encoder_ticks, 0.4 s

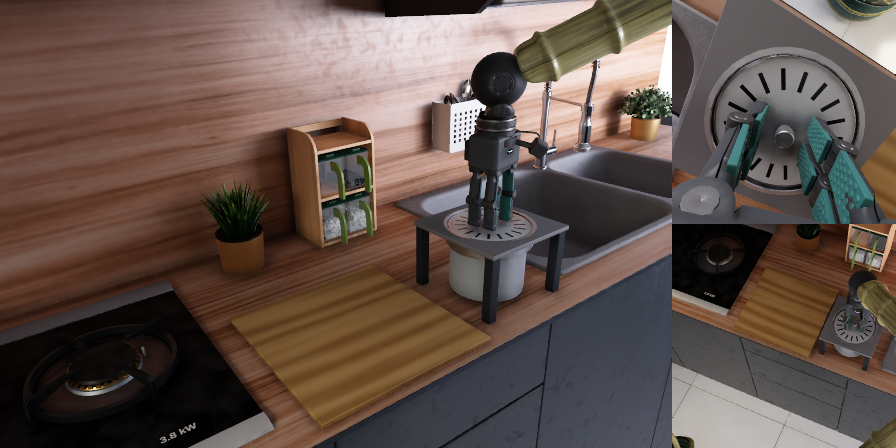R joints 139 41 28 100 -56 -64 33, 753 -355 149, 0 0 -100, 5 100 0, 42. Torso joints 638. Camera 370 449 507, 63 -67 -39, -74 -67 -6
3632,2520,2368,3181,1410,1315,2429,42,638

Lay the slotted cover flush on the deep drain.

3655,2522,2380,3172,1424,1280,2422,60,639
